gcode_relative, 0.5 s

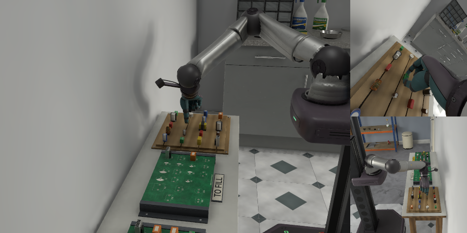R 513 -124 45, 1 -3 -100, 4 -100 3, 6, tips 15 32 124, 15 61 125, 7 44 69, -10 40 61, -21 40 55. Base. Camera 347 1111 586, 15 -91 -39, -99 -17 -1

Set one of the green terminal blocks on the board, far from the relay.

G91 G1 X-15.4 Y76.5 Z9.5 A-0.3 B0.2 C29.7 S0.0
M100 (middle) 0.1 0.2 -4.2
M100 (ring) 0.1 0.4 -2.9
M100 (little) -0.6 0.8 -2.2
